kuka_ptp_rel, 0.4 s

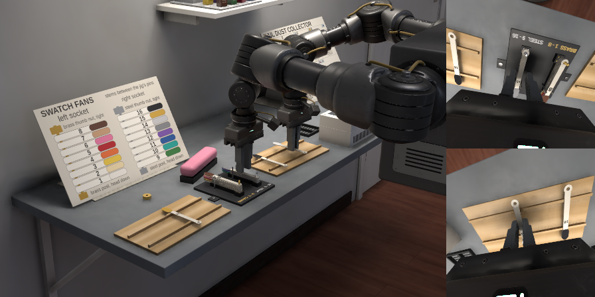R joints 93 29 -111 84 -71 4 152, 573 -266 38, 0 0 -100, 11 99 0, 9. L joints 93 -13 -115 52 -70 18 155, 587 -28 53, 0 0 -100, 6 100 0, 21. Torso joints 689. Base. Camera -304 1290 743, 55 -75 -37, -81 -59 0

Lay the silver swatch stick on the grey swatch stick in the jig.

R: PTP_REL {A1 2.55, A2 -8.22, A3 0.95, A4 -1.43, A5 -1.93, A6 3.15, A7 5.57}
R: GRIP(0.3)
L: PTP_REL {A1 2.72, A2 12.49, A3 2.25, A4 16.01, A5 0.01, A6 -4.13, A7 2.81}
SET_torso({t1 1.0})
